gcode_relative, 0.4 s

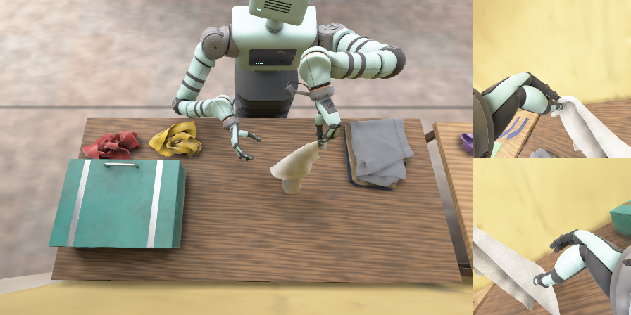R 532 -78 268, 40 90 -20, 91 -41 0, 62, tips 12 2 104, 18 77 105, 4 76 105. L 585 101 471, 46 -2 -89, -75 -54 -38, 0, tips 13 -32 105, 19 -45 106, 4 -36 104. Base. Camera 872 -132 1135, -33 -1 -94, -1 100 -1

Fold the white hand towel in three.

T1 G91 G1 X0.2 Y6.8 Z4.4 A0.1 B-0.4 C-2.5 S61.9
T2 G91 G1 X8.0 Y0.7 Z-0.3 A-5.7 B-0.8 C10.0 S0.0
